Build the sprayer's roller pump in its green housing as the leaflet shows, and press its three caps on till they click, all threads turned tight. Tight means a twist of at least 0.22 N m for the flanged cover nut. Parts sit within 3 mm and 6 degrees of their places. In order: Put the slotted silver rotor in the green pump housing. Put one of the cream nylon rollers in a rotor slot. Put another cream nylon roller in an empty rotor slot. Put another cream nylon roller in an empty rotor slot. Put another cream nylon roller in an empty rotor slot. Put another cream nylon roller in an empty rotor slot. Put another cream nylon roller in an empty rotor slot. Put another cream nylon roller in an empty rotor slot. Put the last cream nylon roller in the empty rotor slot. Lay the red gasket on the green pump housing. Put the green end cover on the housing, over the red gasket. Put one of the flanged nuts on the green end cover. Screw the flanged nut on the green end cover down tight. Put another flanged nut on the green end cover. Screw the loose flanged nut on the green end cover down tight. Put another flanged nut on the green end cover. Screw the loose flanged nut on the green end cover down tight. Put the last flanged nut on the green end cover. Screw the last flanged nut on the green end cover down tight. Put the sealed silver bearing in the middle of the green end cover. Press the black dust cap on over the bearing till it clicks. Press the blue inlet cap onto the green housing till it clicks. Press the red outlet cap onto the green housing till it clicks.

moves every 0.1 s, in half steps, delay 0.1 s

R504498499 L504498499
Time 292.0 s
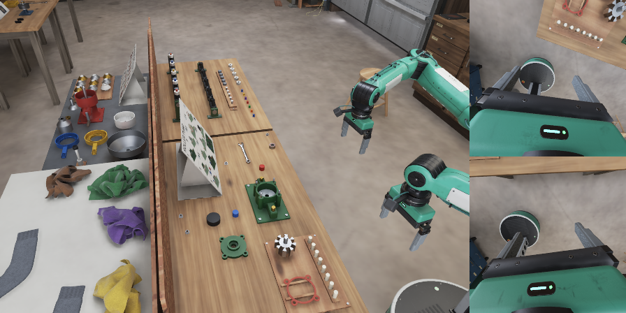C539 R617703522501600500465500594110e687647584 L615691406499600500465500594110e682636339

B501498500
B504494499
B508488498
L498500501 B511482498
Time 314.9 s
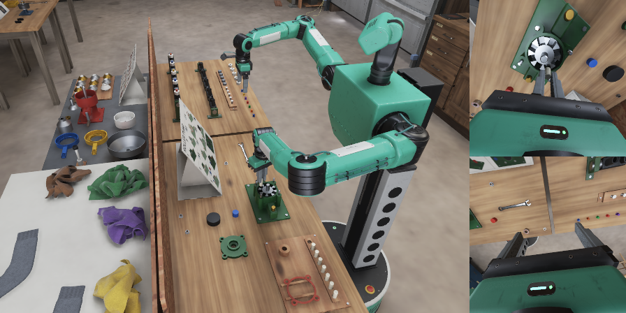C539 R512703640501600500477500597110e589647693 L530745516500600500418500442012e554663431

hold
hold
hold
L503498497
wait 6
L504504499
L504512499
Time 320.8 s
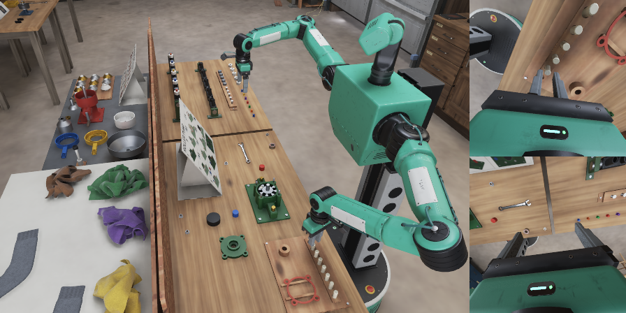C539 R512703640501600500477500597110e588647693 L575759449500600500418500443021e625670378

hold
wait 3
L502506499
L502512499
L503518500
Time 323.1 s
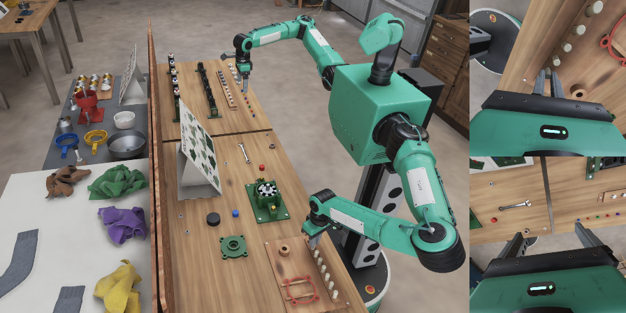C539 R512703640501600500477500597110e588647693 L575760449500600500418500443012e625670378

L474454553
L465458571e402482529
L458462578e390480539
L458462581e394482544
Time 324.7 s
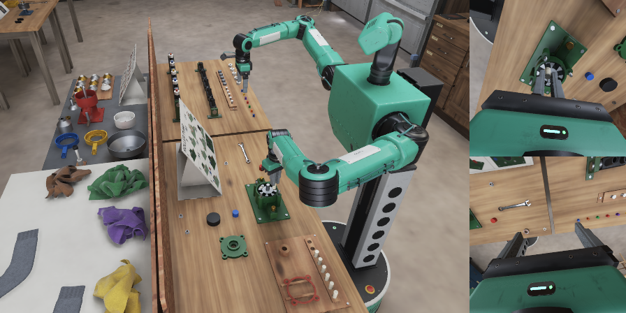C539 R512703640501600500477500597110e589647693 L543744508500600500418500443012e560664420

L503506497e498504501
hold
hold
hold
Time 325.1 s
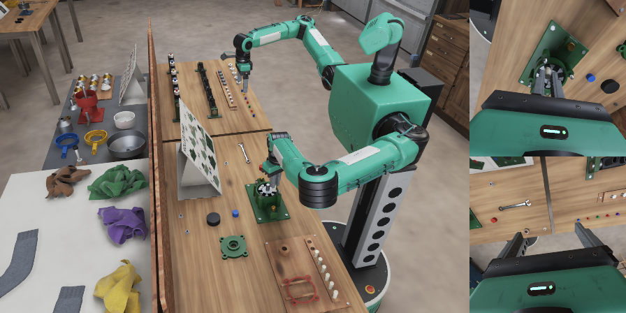C539 R512703640501600500477500597110e589647693 L543745508500600500418500443012e560664421

hold
hold
hold
hold
L503498497
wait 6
L504506499
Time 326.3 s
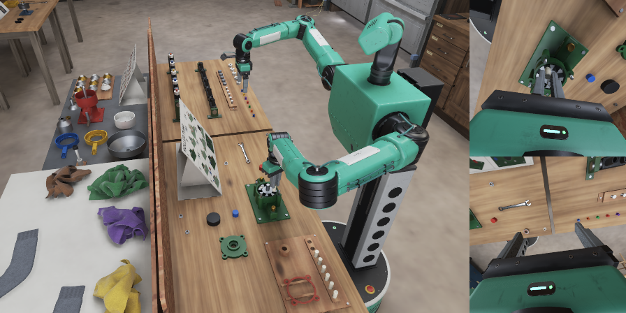C539 R512703640501600500477500597110e589647693 L543745508500600500418500443012e560664420

L504514499
L503522500
L502530499
L502532499
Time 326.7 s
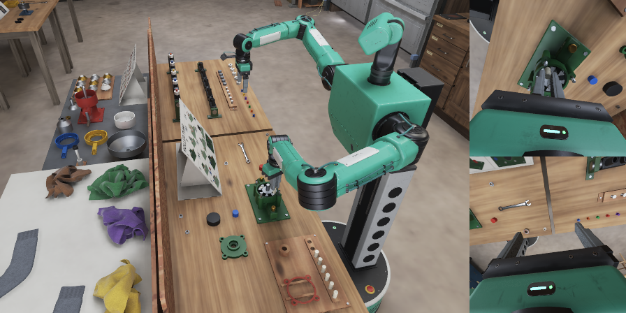C539 R512703640501600500477500597110e589647693 L543750508500600500418500443012e560667421

L503528500
L502516499
L503506497
hold
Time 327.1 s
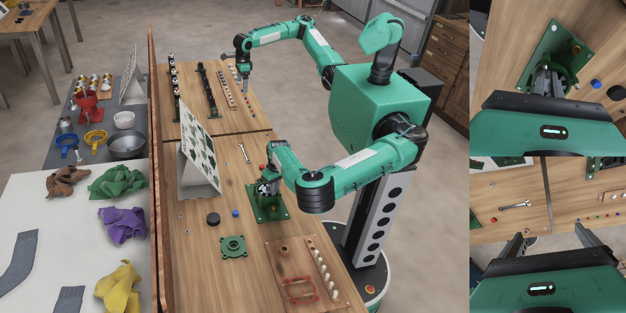C539 R512703640501600500477500597110e589647693 L543754508500600500418500443012e560670421

hold
L502498499500500500510
L502498499500500500509
hold
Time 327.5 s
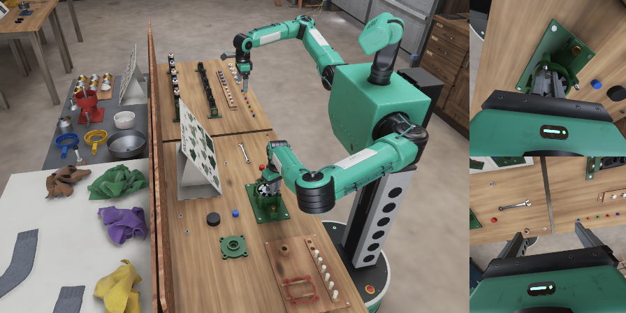C539 R512703640501600500477500597110e589647693 L543754508500600500418500443021e560670421

hold
hold
hold
L502474499
L503452495
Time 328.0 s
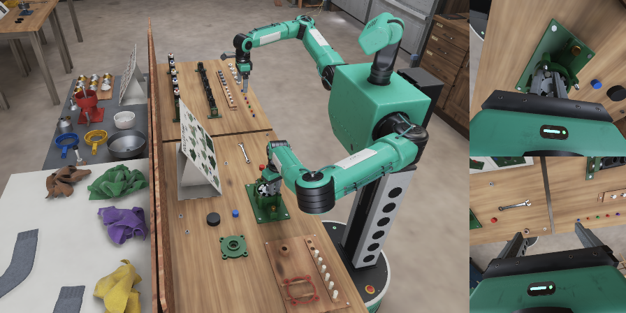C539 R512703640501600500477500597110e589647693 L543752508500600500418500443021e560669421

L517450473501510502500
L528458449501520502500
L538478427500526500500e553476435
L544498415499528498500e562486433
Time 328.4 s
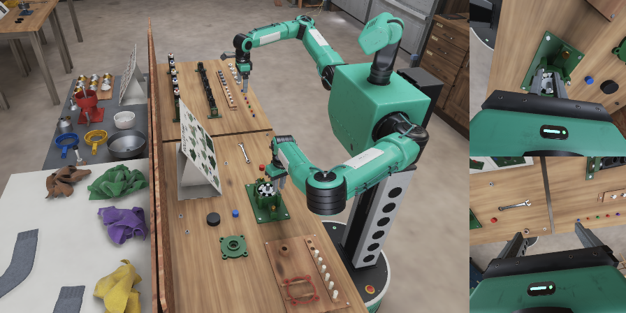C539 R512703640501600500477500597110e589647693 L548744498499600500411499454021e568663411

L544512415499526498500e568496431
L545518416500526500500
L545520416500528500500
L544522415500528500500
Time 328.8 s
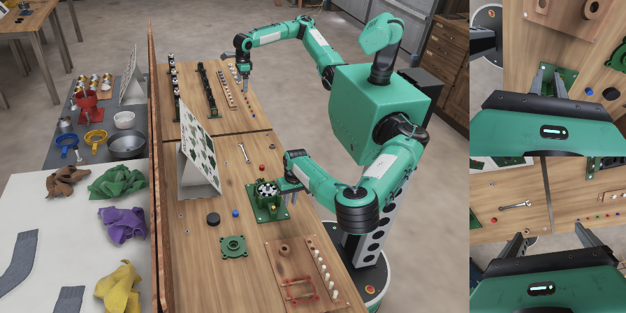C539 R512703640501600500477500597110e589647693 L558747479499600500403500474021e585663395

L544522415500528500500
L545524416499526498500e593506452
L543524417499526498500e598504455
L543522417500528500500e604508463
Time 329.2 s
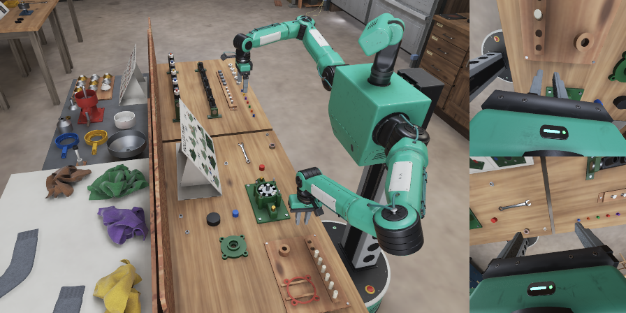C539 R512703640501600500477500597110e589648693 L567753461500600500400500495021e608665383

L543522417500526500500
L540522420500526500500e610524474
L535520435500522500500
L524516454499514498500
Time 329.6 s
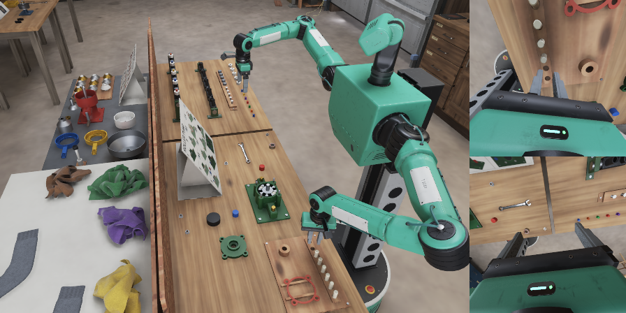C539 R512703640501600500477500597110e589647693 L576758444500600501401500514021e632669377

L511508478499508498500
L503502495
hold
hold
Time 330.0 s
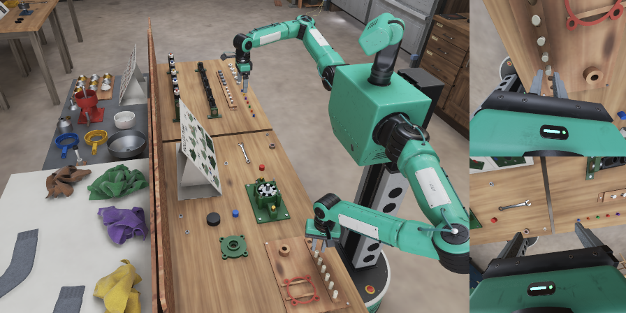C539 R512703640501600500477500597110e588647693 L577759441501600501402500518021e636670377

hold
hold
hold
L500498503
hold
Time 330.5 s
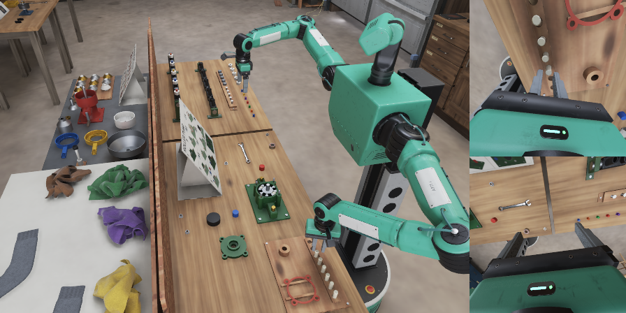C539 R512703640501600500477500597110e588647693 L577759441500600500402500518021e635669377

hold
hold
hold
hold
L502500499
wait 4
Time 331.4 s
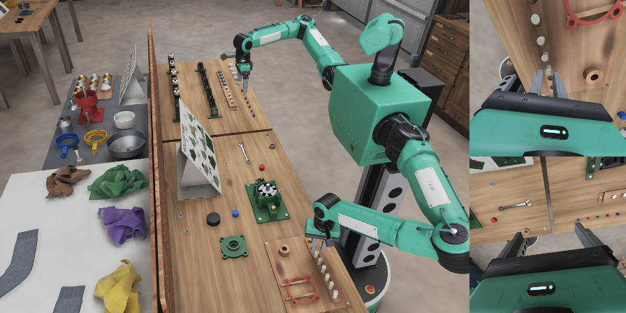C539 R512703640501600500477500597110e588647693 L577759441500600500402500518021e635669377

hold
L502504499
L502512499
L500518500
L503518500
L503512500
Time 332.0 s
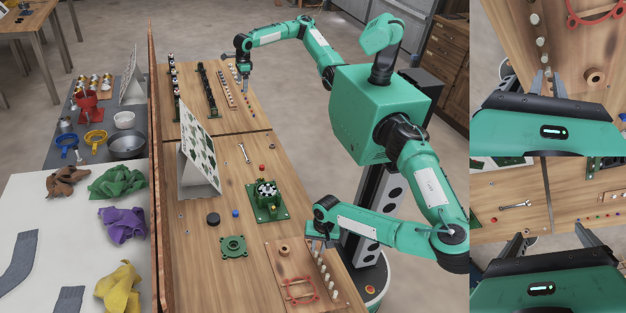C539 R512703640501600500477500597110e588647693 L576762441501600500402500518021e633670377

hold
hold
hold
L502498499500500500478
